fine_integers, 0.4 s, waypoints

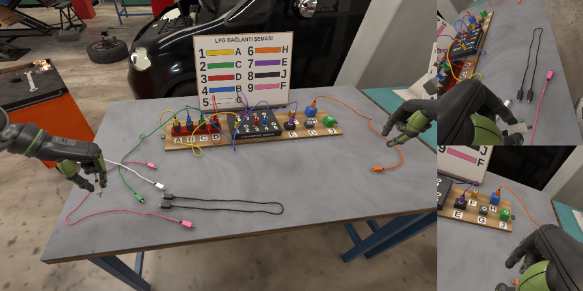R 494 -395 1037, 3 17 -98, 98 -17 0, 12, tips 15 28 124, 15 66 125, 6 44 74, -10 40 66, -21 39 60. L 350 314 971, -22 -13 -97, -56 83 1, 2, tips 15 -34 124, 16 -58 126, 7 -45 62, -10 -43 56, -22 -42 51. Base. Head 4 45. Camera 102 5 1375, 70 5 -71, 7 -100 0
49352,-39453,103737,-23192,-19446,-2061,1177,1476,2779,12411,1508,6556,12526,621,4356,7444,-1001,4004,6608,-2135,3871,5951,34988,31352,97127,8418,-27640,923,203,1518,-3435,12439,1617,-5771,12619,653,-4506,6235,-1037,-4282,5557,-2184,-4156,5085,0,0,0,670,7902

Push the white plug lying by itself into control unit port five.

49338,-39452,103743,-23184,-19439,-2068,1154,1474,2791,12411,1437,6611,12483,610,4363,7461,-1009,4077,6576,-2111,3860,5948,39693,22458,102421,10622,-31018,-941,0,1664,-4960,11935,1846,-4172,12042,646,-4474,6297,-1013,-4249,5561,-2117,-4067,5106,-1,5,0,650,7902
